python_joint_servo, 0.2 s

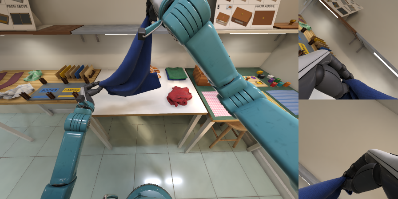R joints 82 12 -46 106 3 -73 46, 623 -13 1290, 82 20 -54, 52 13 84, 0, tips 13 42 125, 22 50 125, 2 51 126. L joints 11 11 -4 122 -12 -36 111, 577 237 1030, 84 -55 0, -55 -84 0, 0, tips 2 -44 120, 20 -41 122, 6 -60 127. Torso joints 283. Base. Head -1 46. Camera 158 -1 1339, 70 -1 -72, -2 -100 0
right.servo_j([1.439, 0.205, -0.796, 1.843, 0.048, -1.276, 0.806])
right.gripper.move(0.000)
right.move_thumb(0.013, 0.042, 0.125)
right.move_index(0.022, 0.050, 0.125)
right.move_middle(0.002, 0.051, 0.126)
left.servo_j([0.184, 0.194, -0.067, 2.135, -0.211, -0.622, 1.940])
left.gripper.move(0.000)
left.move_thumb(0.002, -0.044, 0.120)
left.move_index(0.020, -0.041, 0.122)
left.move_middle(0.006, -0.060, 0.127)
torso.move(0.283)
base.move(0.000, 0.000, 0.000)
head.move(-0.017, 0.800)

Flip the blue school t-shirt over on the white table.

right.servo_j([1.439, 0.205, -0.796, 1.844, 0.047, -1.277, 0.806])
right.move_thumb(0.019, 0.075, 0.108)
right.move_index(0.019, 0.028, 0.114)
right.move_middle(0.005, 0.040, 0.119)
left.gripper.move(0.059)
left.move_thumb(0.015, -0.007, 0.124)
left.move_index(0.021, -0.087, 0.126)
left.move_middle(0.004, -0.086, 0.125)
